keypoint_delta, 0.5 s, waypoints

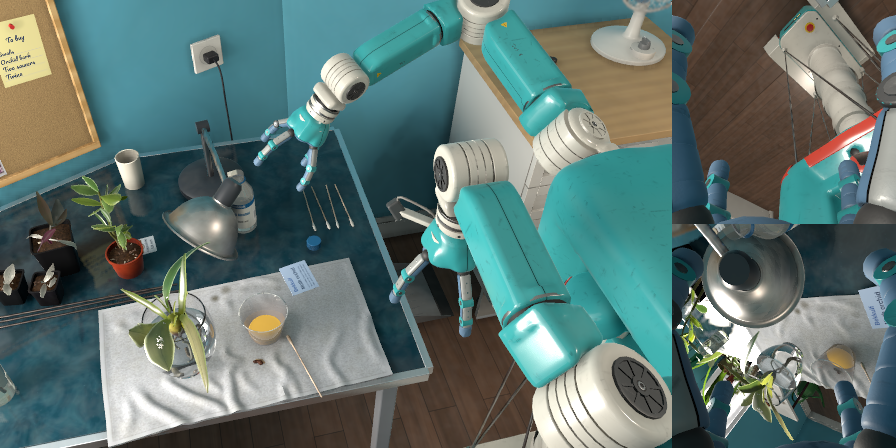R -98 819 973, -56 82 -12, 55 26 -79, 121, tips 0 -68 123, 67 0 123, 0 67 123, -67 0 123. L 158 692 555, 0 100 0, -23 0 97, 126, tips 0 73 123, 73 0 123, 0 -73 123, -73 0 123. Camera 1052, 1 72 70, 100 -1 0

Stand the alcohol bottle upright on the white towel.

R489617570434376434439452466t500500500i500500500m500500500r500500500 L500500500
